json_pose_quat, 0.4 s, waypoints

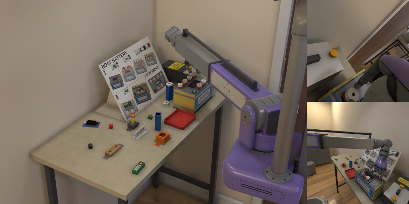R 554 -580 137, 0 0 -100, -95 -32 0, 6, tips 16 30 121, 15 68 123, 7 33 71, -7 28 66, -17 31 57. Base. Camera -219 1504 1245, 37 -78 -50, -90 -44 0
{"arm": {"position": [0.554, -0.580, 0.137], "rotation": [0.002, -0.811, 0.585, 0.001], "gripper": 0.006, "thumb": [0.016, 0.030, 0.121], "index": [0.015, 0.068, 0.123], "middle": [0.007, 0.033, 0.071], "ring": [-0.007, 0.028, 0.066], "little": [-0.017, 0.031, 0.057]}, "base": [0.000, 0.000, 0.000]}

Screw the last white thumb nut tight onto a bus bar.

{"arm": {"position": [0.554, -0.580, 0.139], "rotation": [-0.002, -0.914, 0.406, 0.002], "thumb": [0.016, 0.029, 0.122], "middle": [0.007, 0.032, 0.070], "ring": [-0.008, 0.029, 0.065], "little": [-0.017, 0.031, 0.058]}}
